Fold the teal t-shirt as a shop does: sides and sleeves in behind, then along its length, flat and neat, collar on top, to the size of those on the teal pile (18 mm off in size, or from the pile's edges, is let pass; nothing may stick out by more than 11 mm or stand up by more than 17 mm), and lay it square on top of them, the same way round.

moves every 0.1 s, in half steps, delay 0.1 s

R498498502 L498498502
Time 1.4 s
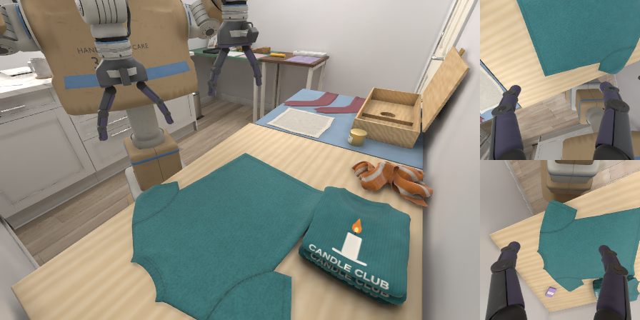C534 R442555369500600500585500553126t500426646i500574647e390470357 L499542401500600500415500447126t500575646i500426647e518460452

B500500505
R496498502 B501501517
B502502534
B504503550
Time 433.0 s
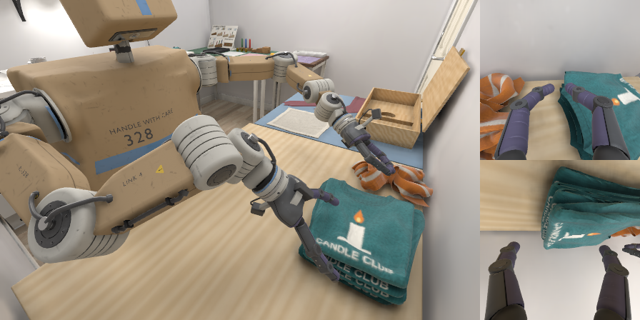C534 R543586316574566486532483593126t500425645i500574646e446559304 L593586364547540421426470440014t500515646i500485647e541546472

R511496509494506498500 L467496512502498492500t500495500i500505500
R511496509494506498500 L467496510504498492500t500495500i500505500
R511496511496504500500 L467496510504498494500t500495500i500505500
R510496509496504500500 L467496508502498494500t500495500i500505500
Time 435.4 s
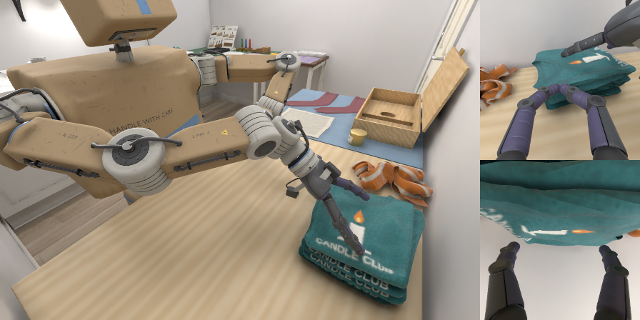C534 R562588326571558460549500587126t500425645i500574646e459552329 L553591365564531430427500432000t500507645i500494646e542543459

L492500500500500498500e499494486
R496498502
hold
hold
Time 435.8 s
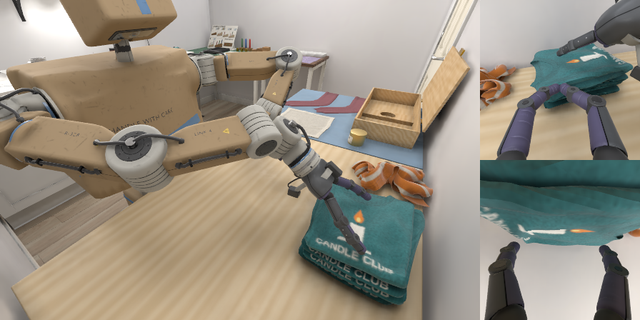C534 R562588326571558460549500587126t500425645i500574646e459552329 L552591364565531430427500432000t500507645i500494646e542541457

hold
hold
R494496498 L496500502
R492496498 L496502502
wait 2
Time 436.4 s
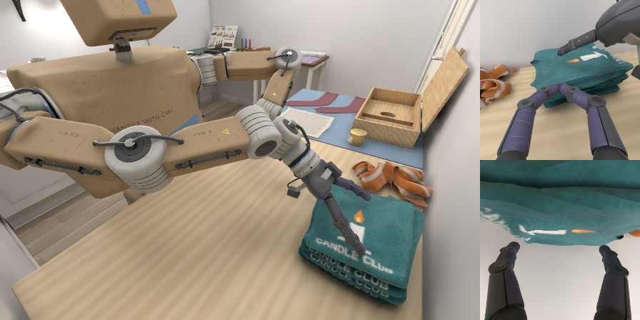C534 R562588326571558460549500587126t500425645i500574646e458552329 L552592364565531430427500432000t500507645i500494646e542541456

Li500503498
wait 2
R496500500 L496500500i500503499
R496502500 L496502500e498492492
R494506500 L498504500e497484486
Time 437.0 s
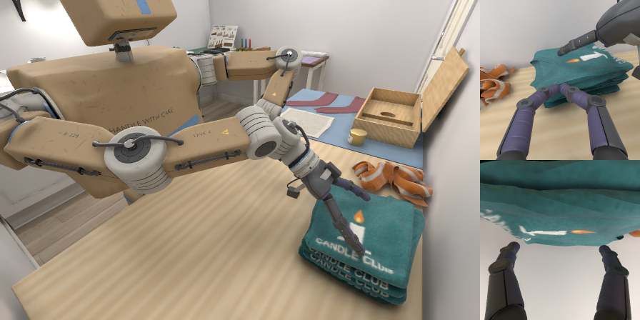C534 R562589326571558460549500587126t500425645i500574646e458552329 L552592364565531430427500432000t500507645i500493646e542540455

R494508500 L498506500e497484482
R496510500 L498510502e497488480
R496512502 L498510502e495488478
R496512502 L498510500e495488478
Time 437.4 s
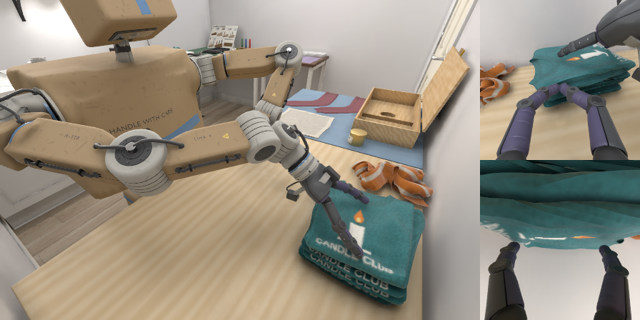C534 R562591326571558460549500587126t500425645i500574646e458554329 L552594364565531430427500432000t500507645i500493646e541536451

R496512502500500498500 L500510500e495490480
R496512500 L498510502500500500500
R496508500 L498506502
R494506500 L498504502t500496499i500506498
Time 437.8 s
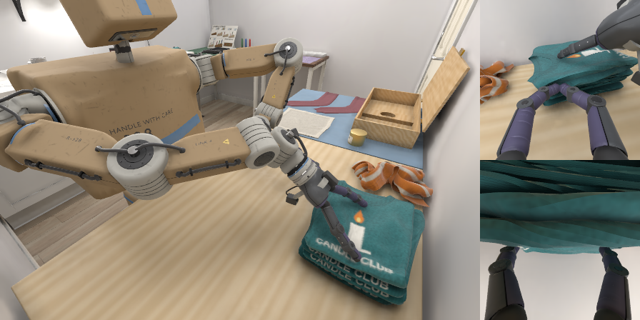C534 R562594326571557460549500587126t500425645i500574646e458555329 L553596364565531430427500432000t500507645i500493646e540533447

Lt500486493i500520489
R496500500 L496500502t500477487i500533479
L496500502t500475484i500536474
hold
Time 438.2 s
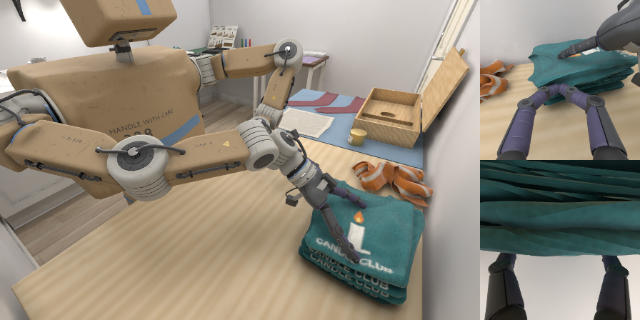C534 R562595326571557460549500587126t500425645i500574646e458556329 L553597364565531430427500432000t500505645i500495645e540533446

hold
Lt500475485i500536475
hold
Rt500500501
L498498504
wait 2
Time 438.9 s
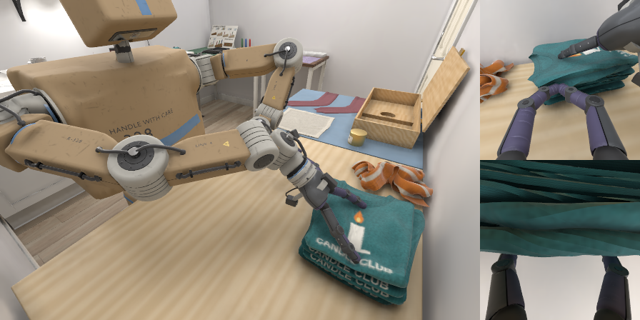C534 R562595327571557460549500587126t500425646i500574646e458556329 L553597364565531430427500432000t500504645i500494646e540533446

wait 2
R494498500
R494500500
R496500500i500500501
hold
R496498500
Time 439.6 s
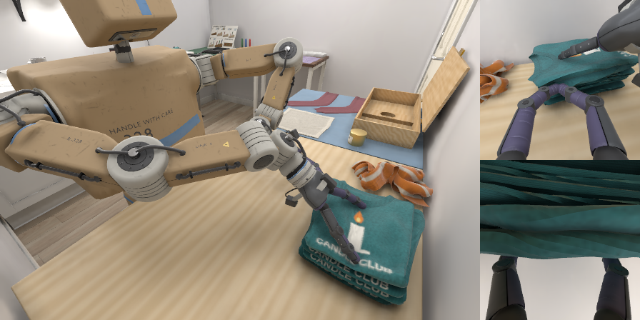C534 R562596327571557460549500587126t500425646i500574647e458556329 L553597364565531430427500432000t500504645i500494646e540533446

hold
R496500500
Rt500501499
Ri500499499
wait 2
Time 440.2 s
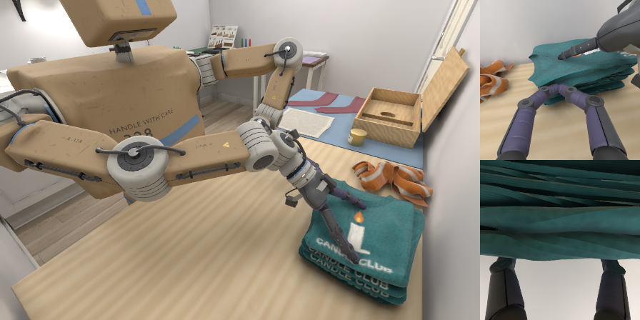C534 R562596327571557460549500587126t500426645i500574647e458556328 L553597364565531430427500432000t500504645i500494646e540533446

hold
Rt500500501
hold
R494498500498498500500
hold
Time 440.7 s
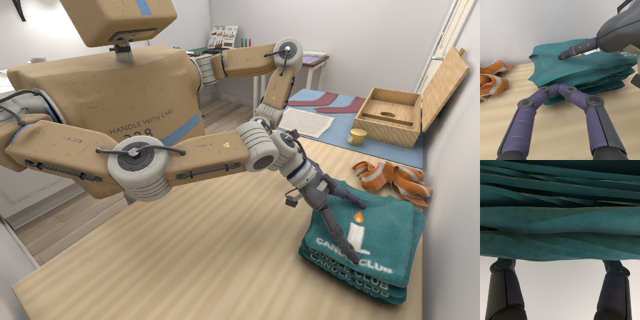C534 R562596327572557460549500587126t500425646i500574646e458556328 L553597364565531430427500432000t500504645i500494646e540533446

Rt500501500
Ri500500501
R496498500 Le504514508
R496500500 L496500500
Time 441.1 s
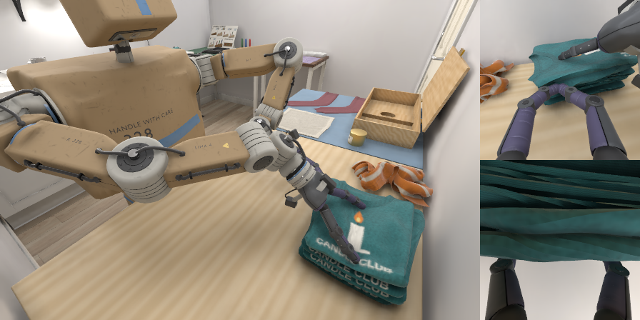C534 R562596326572557460549500587126t500426646i500575647e458556328 L553597364565531430427500432000t500504645i500494646e540534446

R496500500500500500500 L498502500
L498504498
L500504500
Ri500499500 L500502500
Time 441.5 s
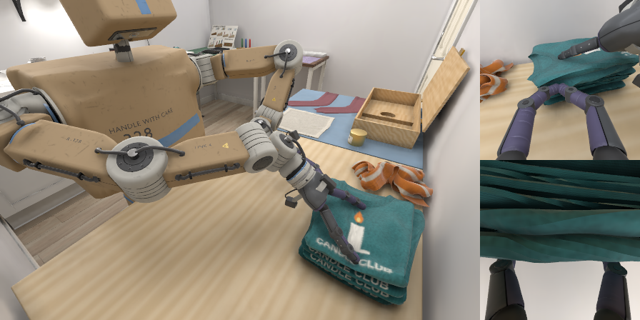C534 R562596326572557460549500587126t500426646i500574647e458556328 L553597364565531430427500432000t500504645i500494646e540535446

L500502498
L502500498
Rt500500501 L502498496
L504498496
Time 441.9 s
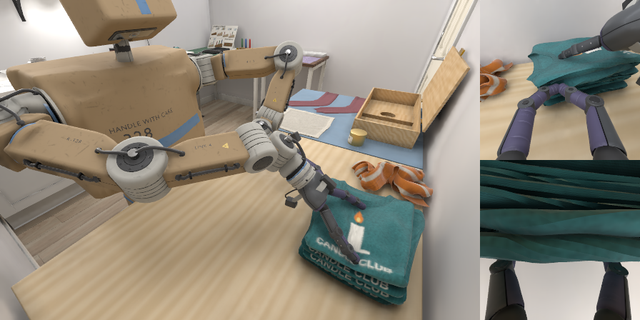C534 R562596326572557460549500587126t500426646i500574646e458556328 L554598363565531430427500432000t500504645i500494646e540536447

L504500496
L506500496
L504500496
Rt500500499 L502500496
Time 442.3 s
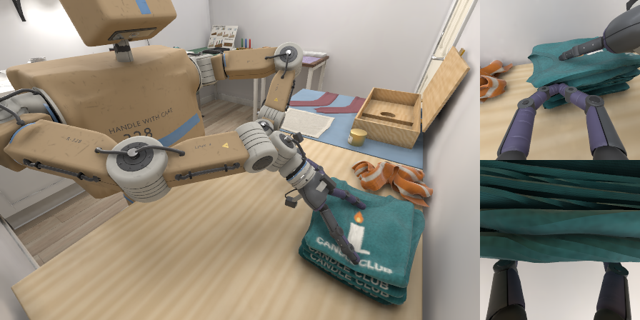C534 R562596327572557460549500587126t500426647i500574646e458556328 L556598362565531430427500432000t500504645i500494646e541537448

L500500498
hold
hold
hold
L500498500
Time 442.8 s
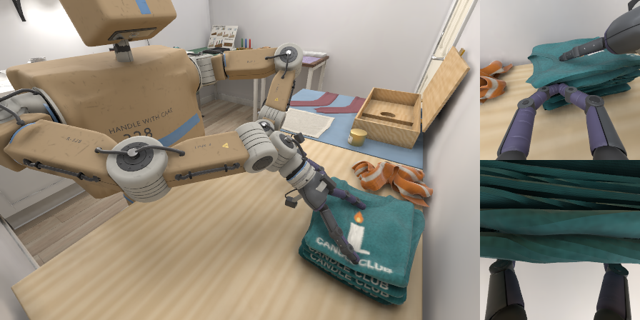C534 R562596327572557460549500587126t500425646i500574646e458556328 L556598362565531430427500432000t500504645i500494646e541537449

L500498498
L502498496
L504496496
L504496496
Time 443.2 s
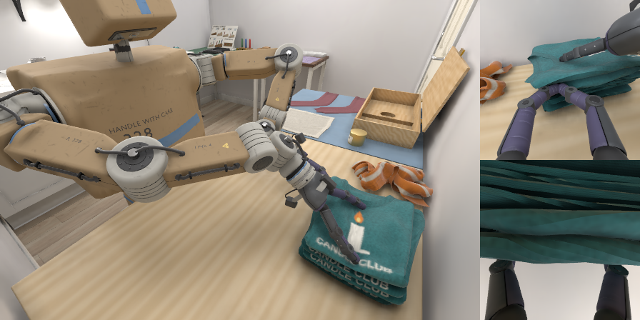C534 R562596326572557460549500587126t500425646i500574646e458556328 L557598361565531430427500432000t500504645i500494646e541538450

Ri500499501 L504498496
L504498494
L504498494
Ri500498500 L504498496
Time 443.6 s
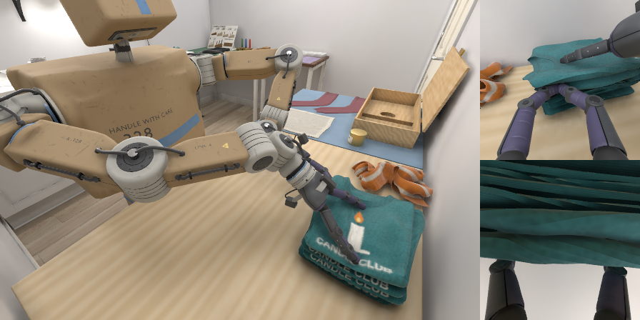C534 R562596327572557460549500587126t500425646i500574647e458556328 L559598360565531430427500432000t500504645i500494646e541539450

Rt500500501 L504498496
hold
L500498498
hold
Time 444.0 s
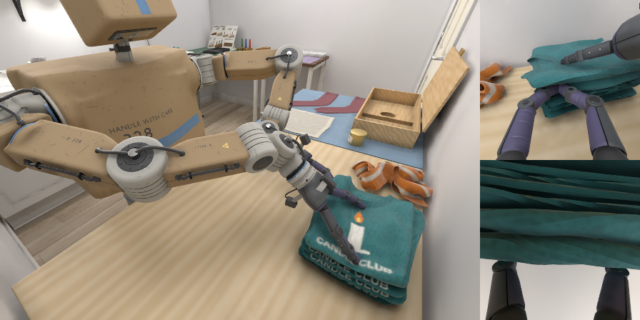C534 R562596327572557460549500587126t500425647i500574646e458556328 L560598359565531430427500432000t500504645i500494646e541539450

hold
Ri500499501
hold
Rt500500499
L498496500
hold
L498494500
Rt500501500 L498492500
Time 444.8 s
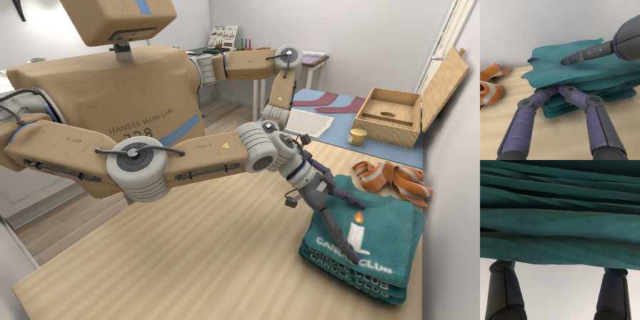C534 R562596327572557460549500587126t500425646i500574647e458556328 L560598359565531430427500432000t500504645i500494646e541539451

L498492500
L498494500
L498494500
L496492500
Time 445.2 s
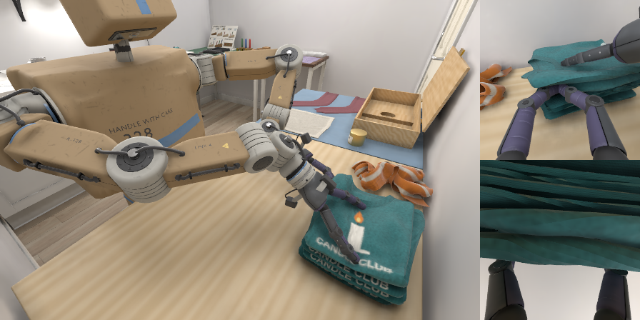C534 R562596326572557460549500587126t500426645i500574647e458556328 L560597359565531430427500432000t500504645i500494646e541539451

L496492500
Rt500500501
hold
hold
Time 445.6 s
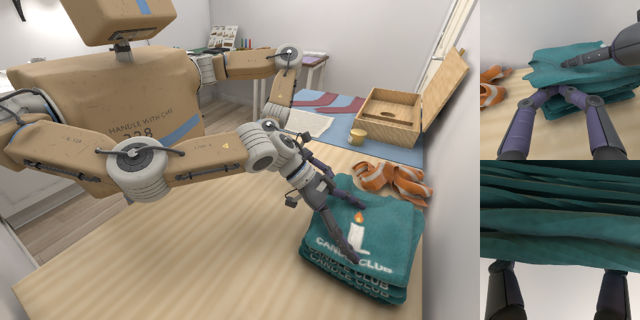C534 R562596327572557460549500587126t500425646i500574647e458556328 L560596359565531430427500432000t500504645i500494646e541538452

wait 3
L498498498
hold
hold
Ri500498500
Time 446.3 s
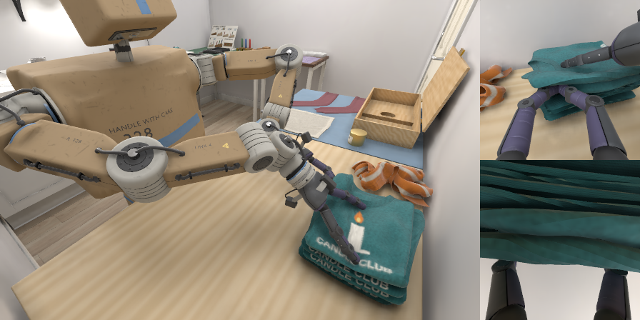C534 R562596327572557460549500587126t500425646i500574646e458556328 L560596359565531430427500432000t500504645i500494646e541539452

hold
Rt500500499
Ri500499500
L496496502
Ri500499501 L492496504
L490496505
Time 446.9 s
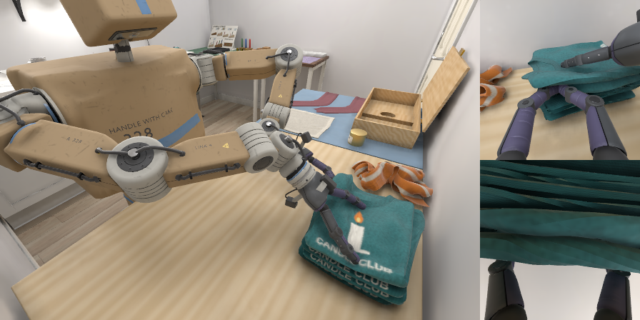C534 R562596326572557460549500587126t500425645i500574646e458556328 L559596359565531430427500432000t500504645i500494646e541538452

L488498505
Rt500500501 L488498507
Rt500501501 L485498509
Rt500502501 L485498511500500502500
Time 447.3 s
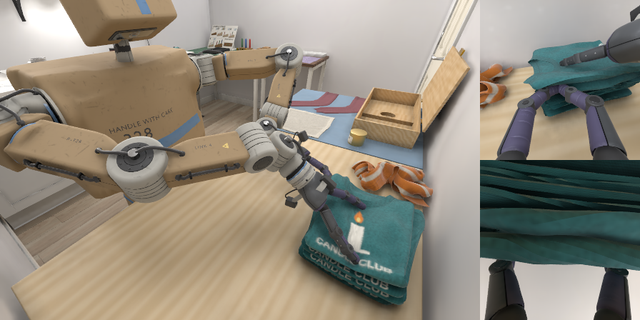C534 R562596327572557460549500587126t500425646i500574647e458556328 L557596361565531430427500432000t500504645i500494646e541538451

L485498511
L485498513
Ri500498501 L483498513
L483496513
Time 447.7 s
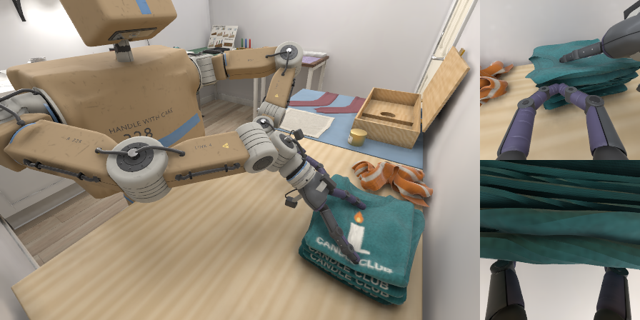C534 R562596326572557460549500587126t500426646i500574647e458556328 L555596363564531430427499432000t500504645i500494646e541536451

L483494515e497492490
Rt500501501 L483492515e498494494
L485494511t500480488i500531480e500500496
R496500500t500502501 L490498507t500487492i500523487e500506498
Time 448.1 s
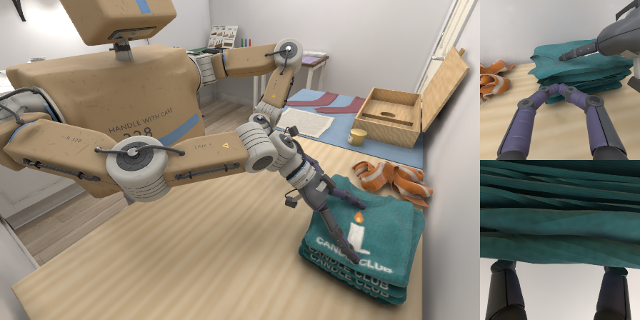C534 R562596327572557460549500587126t500426647i500574647e458556328 L552595366564532430427499432000t500504645i500494646e540534449

Lt500493496i500513493e500506500
Rt500501500 Lt500500499i500503498
Lt500501499i500501499
hold
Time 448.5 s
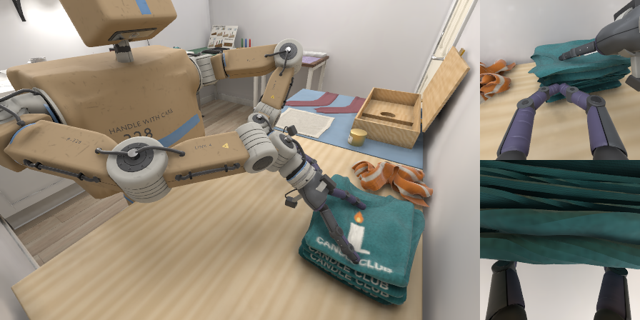C534 R562596327572557460549500587126t500427646i500574647e458556328 L552595366564531430427499432000t500507645i500493646e540534449

Rt500500499
Rt500500499
Rt500500501 Lt500504501i500497501
Rt500501501 L496498504t500501501i500500501
Lt500501501
Ri500499500
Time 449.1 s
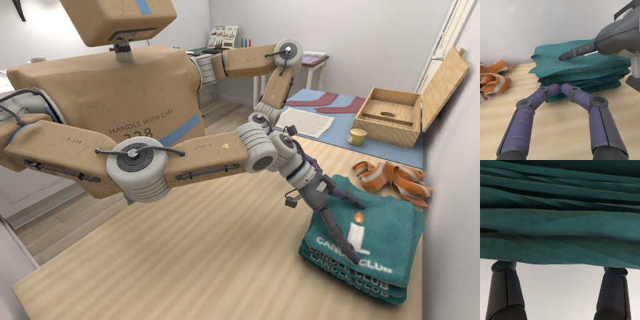C534 R562596327572557460549500587126t500426646i500574647e458556328 L552595366564531430427499432000t500509646i500492647e540534449

Lt500498500i500502500
Lt500497500
Lt500497500
L496494502t500494496i500512494
L494490500t500484490i500526484
L494484500t500486492i500523487
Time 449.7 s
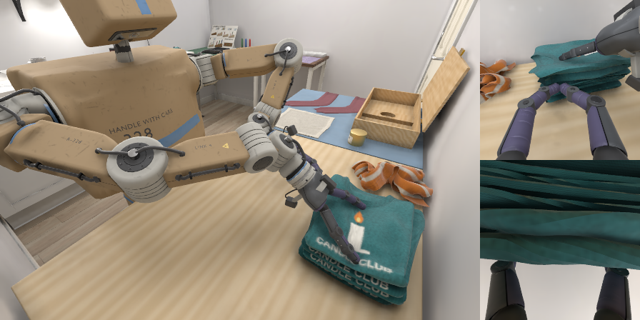C534 R562596327572557460549500587126t500426646i500574646e458556328 L552594366564531430427499432000t500507645i500495646e541534450

L498478500502502502500t500493497i500512494
L500476500t500501500i500502499e508542571
L508476502e505536552
L508480500502502500500i500502499e500524530
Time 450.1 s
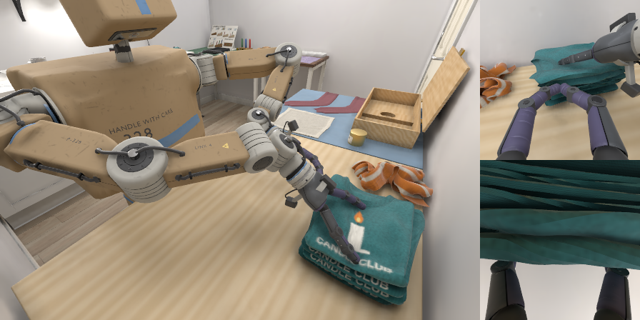C534 R562596327572557460549500587126t500426646i500574646e458556328 L552590366564532430426499433000t500508645i500495646e542541461

Rt500501501 L510484497e501514518
L512490495504500500500e500506502
L517492489e500504496
Rt500501500i500499501 L521494485502502502500e500496498
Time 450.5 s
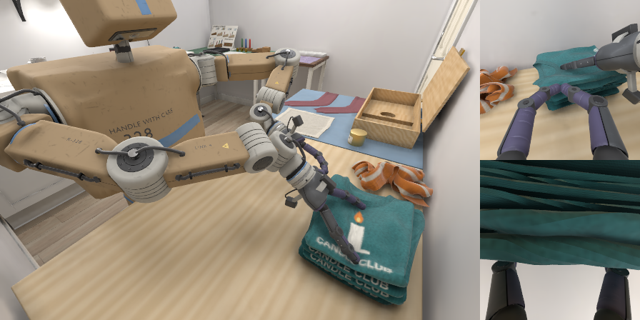C534 R562596327572557460549500587126t500426647i500574646e458556328 L555587365563534430426500433000t500509645i500495646e542543464

L525494481502502502500e500494494
L527492482502502500500i500503499
Rt500500499 L523494481502502500500
L521498485
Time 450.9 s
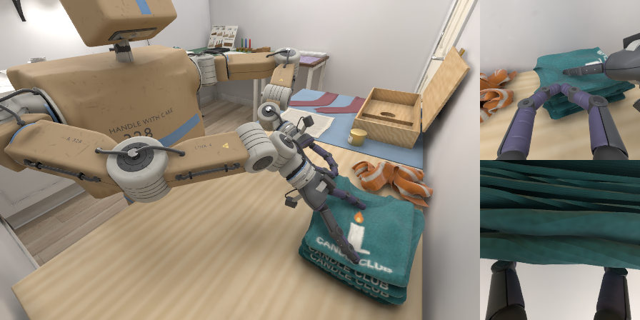C534 R562596327572557460549500587126t500427646i500574647e458556328 L560587362562535430425500434000t500509645i500495646e542542462

L515500487502502502500
Rt500500501 L509506490
Rt500501501 L506506494502500500500
L502508496502500500500
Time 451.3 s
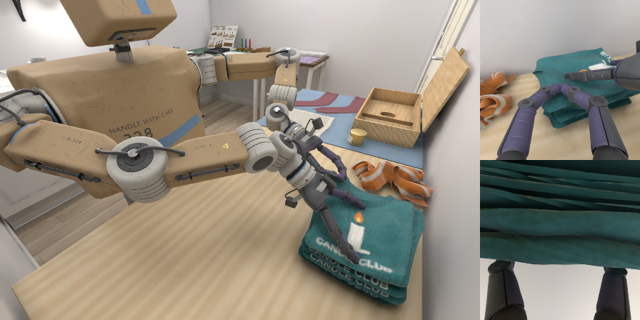C534 R562596327572557460549500587126t500426646i500574647e458556328 L564588359561537430424500435000t500509645i500495646e542542461

Rt500502501 L500504498
hold
Lt500496498i500507497
Lt500485493i500521488
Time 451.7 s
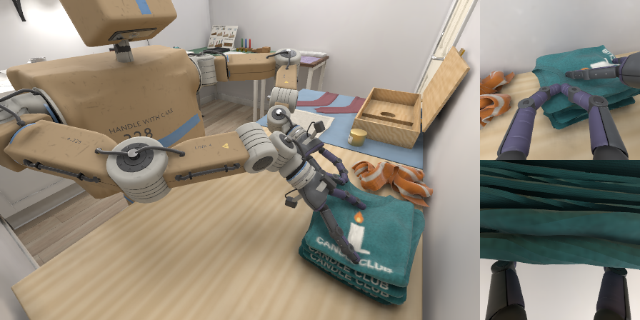C534 R562596327572557460549500587126t500427647i500574647e458556328 L565589359561537430424500435000t500508645i500495646e542542461

Lt500477487i500533477
Rt500501500 Lt500475485i500535474
Li500535475
Rt500501500i500499500 L498496498t500476486
Rt500500501
Rt500500501
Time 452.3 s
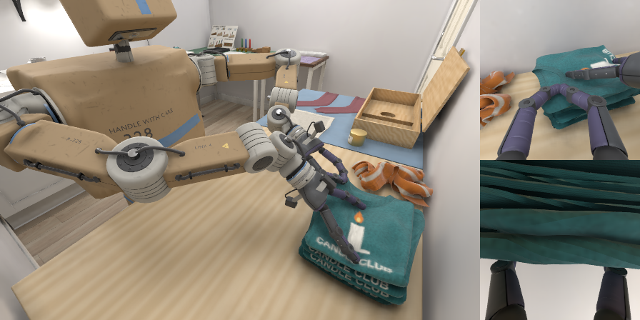C534 R562596327572557460549500587126t500427646i500574647e458556328 L565589359561537430424500435000t500506644i500496645e542542461

Rt500501500
Rt500500499
Ri500499500
hold
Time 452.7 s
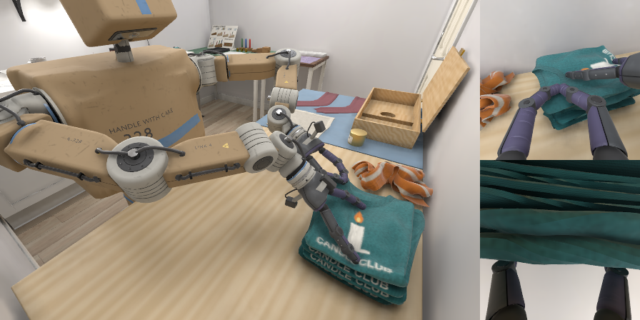C534 R562596327572557460549500587126t500426646i500574646e458556328 L565589359561537430424500435000t500505644i500496645e542542461

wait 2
L496500500
L496504500
Rt500501501 L498506500
Ri500499501 L498506498
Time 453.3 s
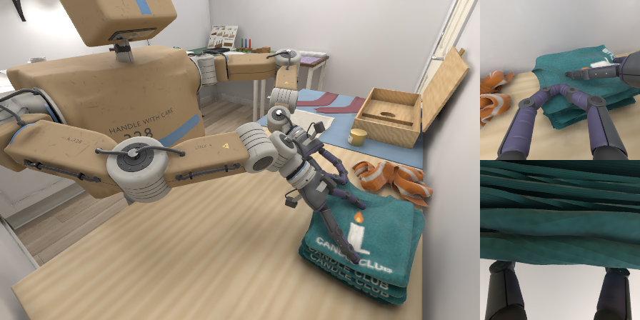C534 R562596327572557460549500587126t500426646i500574646e458556328 L565590359561537430424500435000t500505644i500496645e542543461

Rt500502501 L498506500
L496506500
L498506500
L496506500502502500500
